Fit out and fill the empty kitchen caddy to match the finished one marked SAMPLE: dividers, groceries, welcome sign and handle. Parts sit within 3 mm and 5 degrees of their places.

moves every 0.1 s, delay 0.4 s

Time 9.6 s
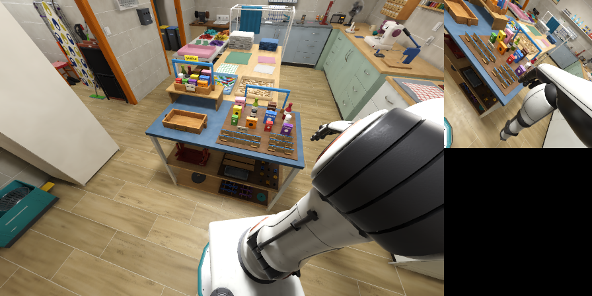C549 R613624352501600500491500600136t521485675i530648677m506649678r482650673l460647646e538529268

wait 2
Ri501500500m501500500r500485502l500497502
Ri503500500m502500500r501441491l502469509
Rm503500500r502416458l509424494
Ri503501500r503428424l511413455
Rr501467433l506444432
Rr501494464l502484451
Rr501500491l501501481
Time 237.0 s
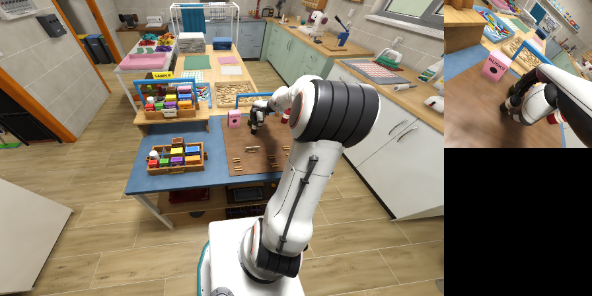C549 R555646427499600508483492598044t521534677i533599678m509600678r486557594l470556585e544537302

Rt500499500i500498499m500495500
Rm500495500
Rm500495500
Rt501506499i500497499m500499499
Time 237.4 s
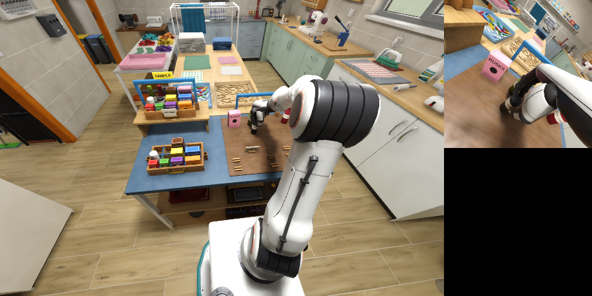C549 R555646427499600508483492598033t521539677i533592679m509594678r486557594l470556585e543537302

Rt501514497i499493499m500497498r500500497l501500497
R499498498t501514497r500500496l501500496
R498489496t501514497i499492499m500494498r500500496
R494480492t501514497i499491498r500500496l501501496
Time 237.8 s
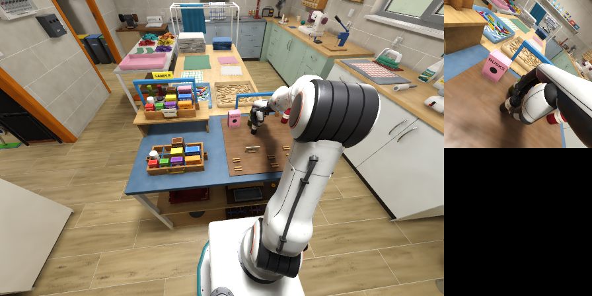C549 R555645427499600508483492598032t521537677i533591678m509589678r486557594l470556585e543537302

R484473485t501516496i499491497m499493497r500500496
R473472480r500500496l501501497
R465474478t502518495i498491497m499493497r499501496l500501497
R459479478500501500500t502520495i498490497m500492497r499501496l500500497
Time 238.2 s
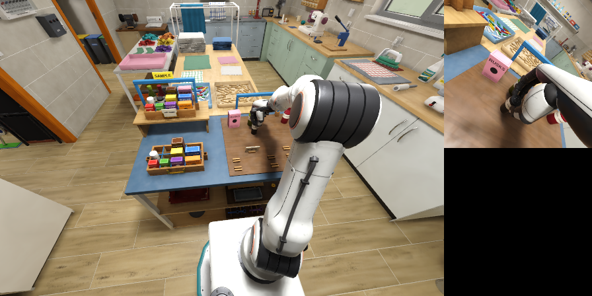C549 R554644426499600508483492598029t521539676i534590678m509589678r486557590l470556581e543536300

R456482478i498489497r499501496l500501497
R454484477r500501497l500501497
R454487478499500500500r500501497l500501497
R453488478499501500500
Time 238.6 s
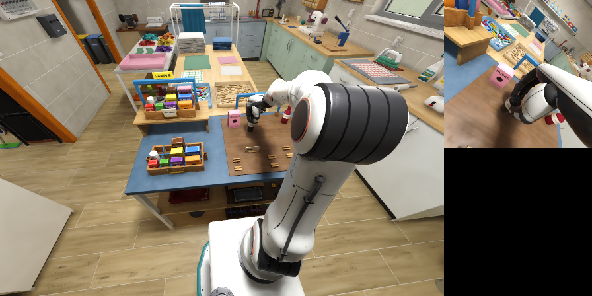C549 R544633419499600508483492598028t521540676i534589678m508588677r486557585l470557577e539532289

R452488479r500502499l500501499
R453488479499501501500
R453489479
R453489479r499502499
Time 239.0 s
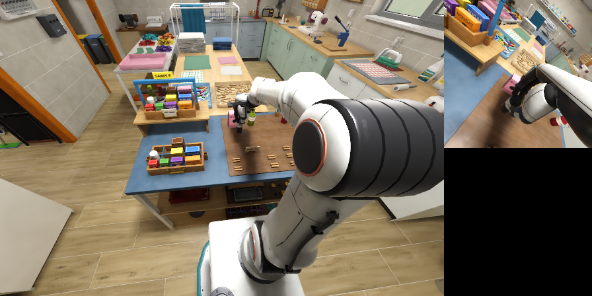C549 R524626411500600509484491598028t521540676i534589678m509588677r486558581l469559574e535530276

R454489480499501501500
R453489479
R453489479
R453489479499501501500
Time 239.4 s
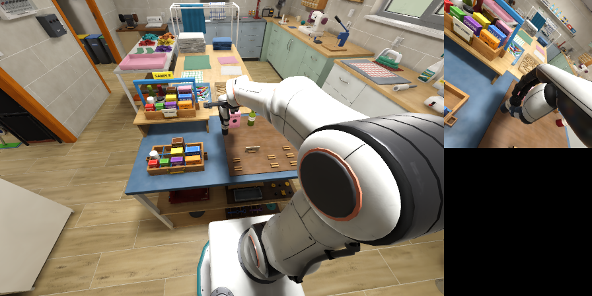C549 R503622402500600508486492599028t521540676i534589678m509588677r486560580l469560573e534529269

R454489479
R454489479
R454490479499500500500
R453489479
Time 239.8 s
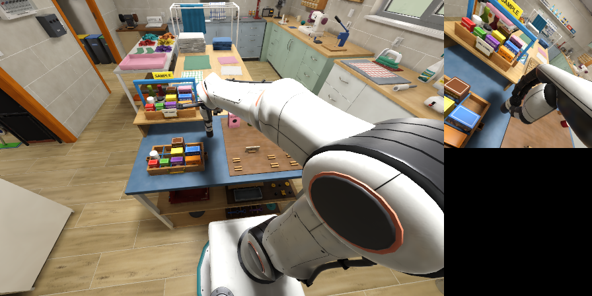C549 R482617394500600508488492599028t521540676i534589678m509588677r485561579l469560573e535529266

R454490479499501501500
R455491480
R455497480
R459504482
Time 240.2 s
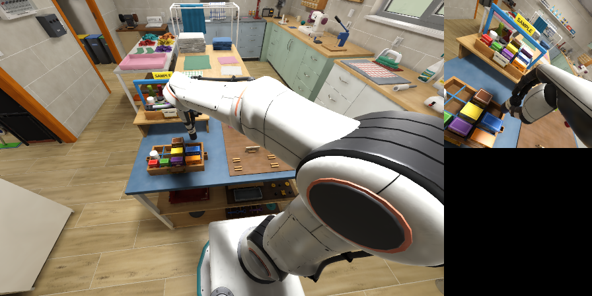C549 R462612385500600508489492599028t521540676i534589678m509588677r485561579l469560573e533529268

R467516485500500501500
R475527488
R485536492499500501500
R493539496
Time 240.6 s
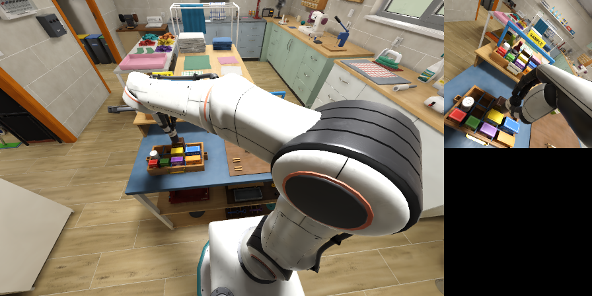C549 R441609377500600508491492599028t521540676i534589678m509588677r485561579l469560573e527530273

R499534498
R501523499
R501510499
hold
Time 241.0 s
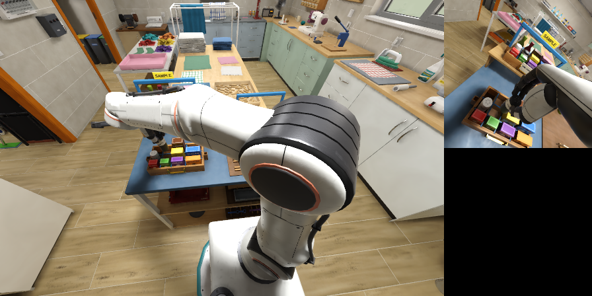C549 R429620372500600508491492599028t521540676i534589678m509588677r485561579l469560573e519531277

hold
R502499500
R502500500
R502505500500501502500
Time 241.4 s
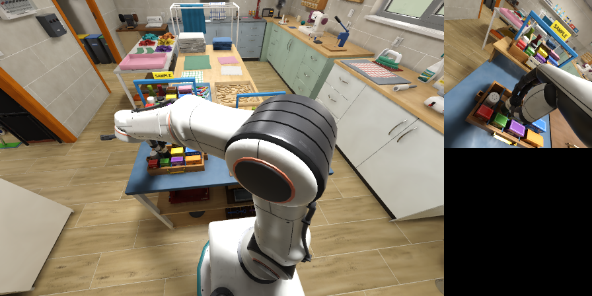C549 R428631371499600507491493599028t521540676i534589678m509588677r485561579l469560573e516532279

R502511501499501503500
R501514503498501502500
R500514505497501500500
R501515504496500500500
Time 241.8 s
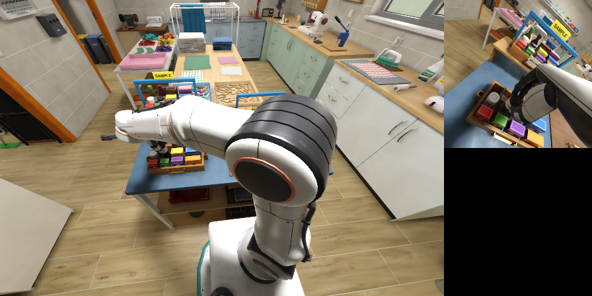C549 R428632371499600507491493599028t521540676i534589678m509588677r485561579l469560573e516532279

R501516503496500500500i498488496m500493498
R501514502497500500500
R501513502497500500500
R502508501
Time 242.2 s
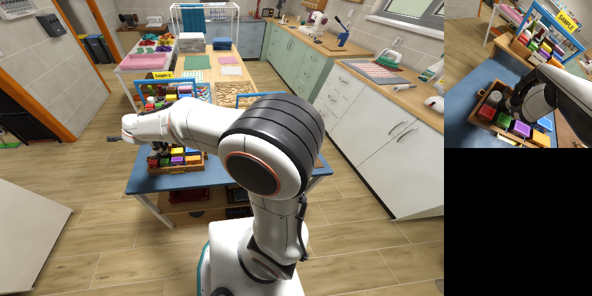C549 R428638373497600503493497600028t521540676i534589678m509588677r485561579l469560573e514533281

R501504499
hold
R501500499
hold
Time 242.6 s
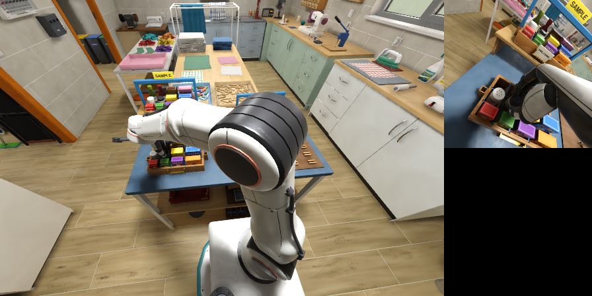C549 R428645373497600498493502600028t521540676i533589678m509588678r485561579l469560573e511534285

hold
R501498500
R501497500
R502497500
R502499499
R502501499
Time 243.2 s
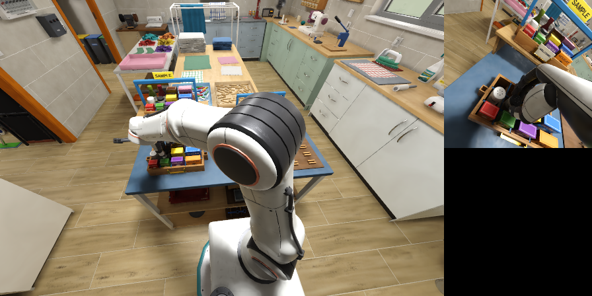C549 R428645373497600498492502600028t521540676i533589678m509588678r485561579l469560573e511535285

hold
R501500500
hold
hold
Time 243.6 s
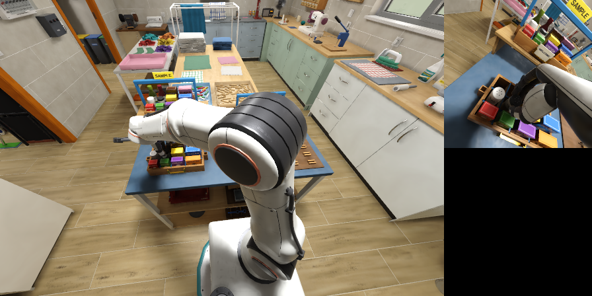C549 R429645373497600498492502600028t521540676i533589678m509588678r485561579l469560573e511534285

Rt501515496i499491497m500495498
Rt500505499i500497499m500498499
Rt500499500i500501500m500501500
Rt500499500m500501500
Rt500498500i499502500m500502500
Rt500498500i500502500m500503500
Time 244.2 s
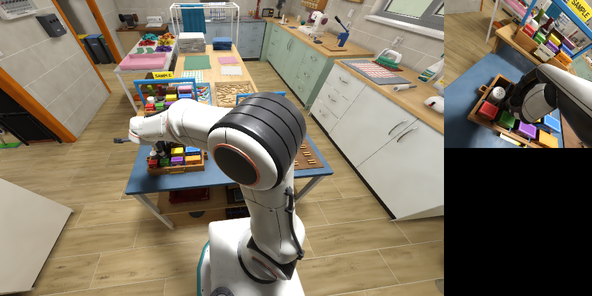C549 R429645373497600498492502600028t521539676i534589678m509589678r485561579l469560573e511534285

Rt500495500i500507500m500508500r500499502l500499502
Rt501495500r500500505l500500504
Rt501497500r500497508l500498505
Rt501500500r500499504l502497508
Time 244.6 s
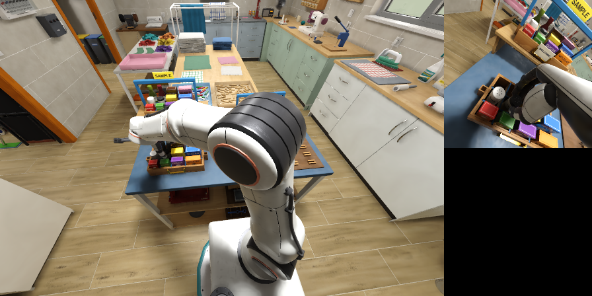C549 R429645373497600498492502600032t521537677i533591678m509590678r485561579l469560573e511534285

Rr500496506l502496505
R501499500t500501500r500497505l501499503
R501498500l500500503
R501492500r500500503
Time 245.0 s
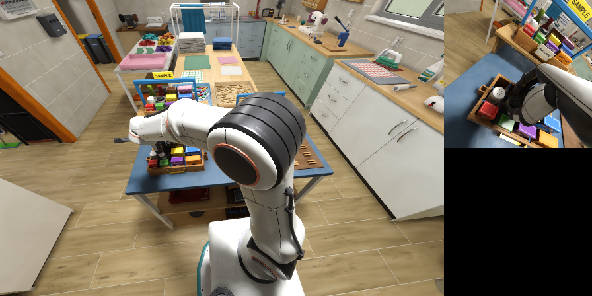C549 R429646373497600498492502600044t521533677i534598678m509598678r486559586l468558577e511534285

R501485500r500501502
R501481499r500501502l501500501
R501483499
R501489499t500501500
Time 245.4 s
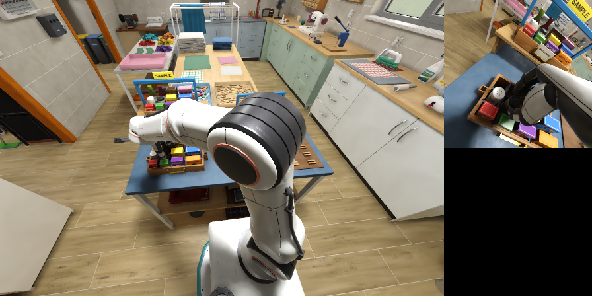C549 R429645373497600498492502600043t521533677i534598678m509598678r486556591l469556583e511534285

Rt500502500
hold
hold
R501499500
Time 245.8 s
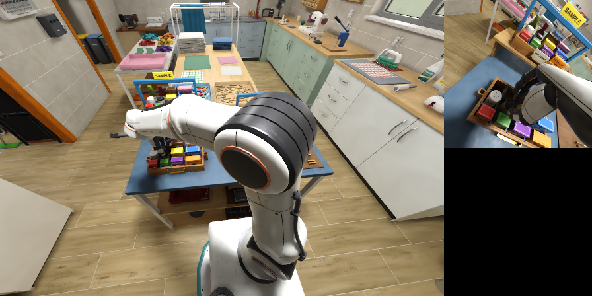C549 R429638374497600498492501600043t521533677i534598678m509598678r486557593l470556584e513534283

hold
R502499501
hold
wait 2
R503488501t500495500i500505500m500505500
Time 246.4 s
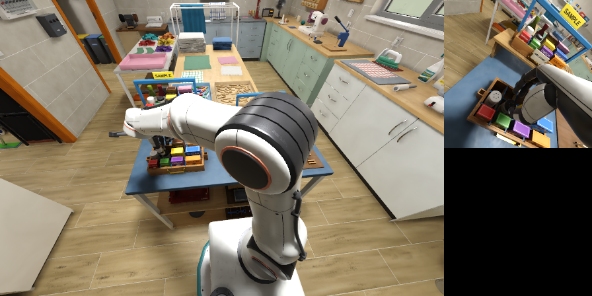C549 R429638374497600498492502600041t522535677i534598678m509598678r486557593l470556584e513533283

R506477503
R515469509500499500500
R524470516t500498500
R534476524500499500500
R541484529
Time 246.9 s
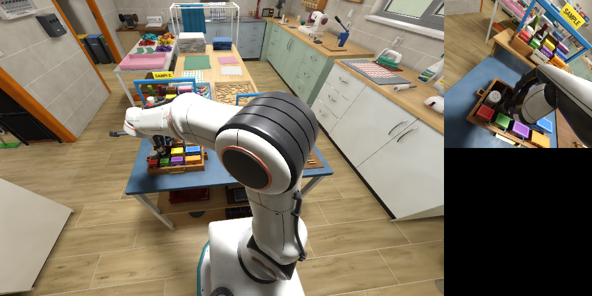C549 R429637374497600498492502600043t522535677i534599678m509599678r486557593l470556584e514533283

R545492531501499499500
R546497532501499499500
R546499532501499499500
R545499532501499500500
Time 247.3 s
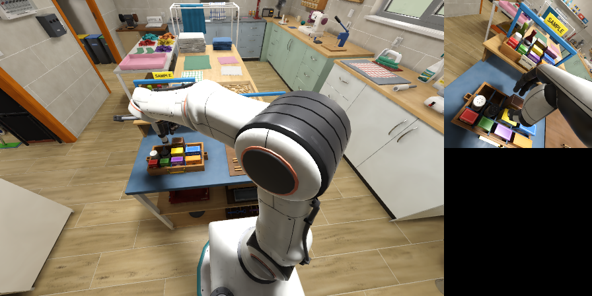C549 R439625381497600498491501600051t521530677i534603678m509603678r486557593l470556584e520531280

R545499532501499500500
R545499532502499499500
R546499532502499499500
R545500531501499499500
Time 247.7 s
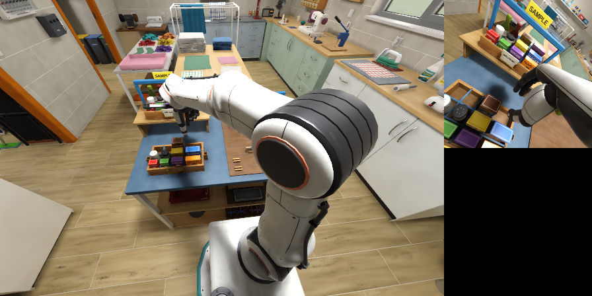C549 R458623394498600498489501599051t521530677i534603678m509603678r486557593l470556584e525531281

R546500532502499499500
R545500531502499500500
R546500532502499500500
R545501533
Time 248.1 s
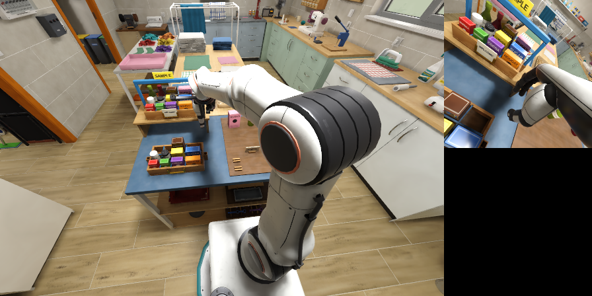C549 R478623408498600499487501599051t521530677i534603678m509603678r486557593l470556584e527531285

R544502533501499499500
R542504534
R538507534502499500500
R533510532
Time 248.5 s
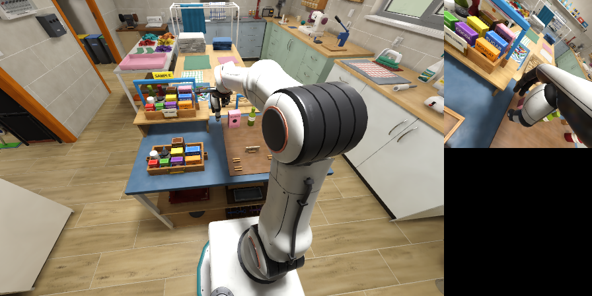C549 R498623422499600500485499599051t521530677i534603678m509603678r486557593l470556584e529533292

R523511527
R511510519
R503506509
hold
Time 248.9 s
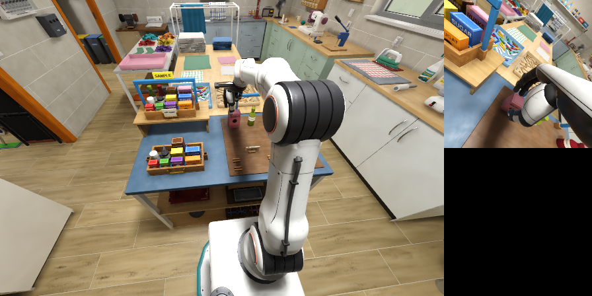C549 R515626437499600501483499598051t521530677i534603678m509603678r486557593l470556584e533538304

hold
hold
hold
hold
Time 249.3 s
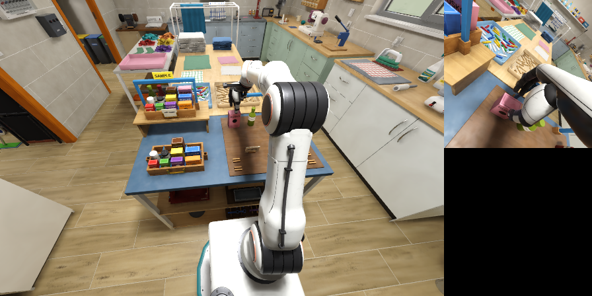C549 R522630446499600501482499598051t521530677i534603678m509603678r486557593l470556584e534542313

hold
R499498498
hold
R500499499
hold
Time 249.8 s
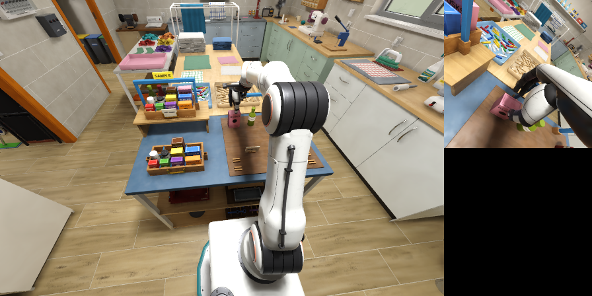C549 R522630446499600502483498598051t521530677i534603678m509603678r486557593l470556584e534542312

hold
R500504499
R500510499
R500515499
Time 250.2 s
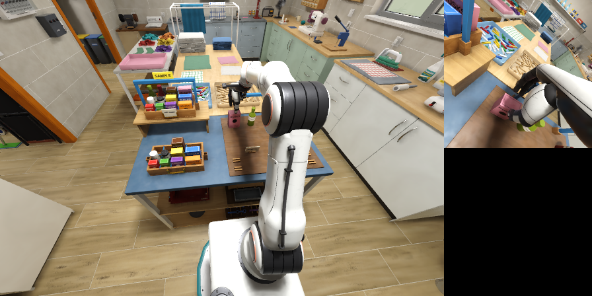C549 R522630446499600502483498598051t521530677i534603678m509603678r486557593l470556584e534542312

R500516499
R500514498
R500510499
R500505499
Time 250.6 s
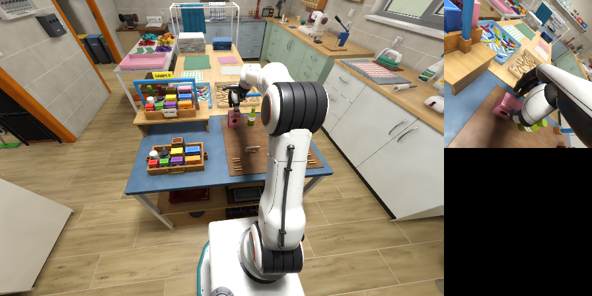C549 R522633446499600502483498598051t521530677i534603678m509603678r486557593l470556584e534542313

hold
hold
hold
Rt500505500i500495500m500495500
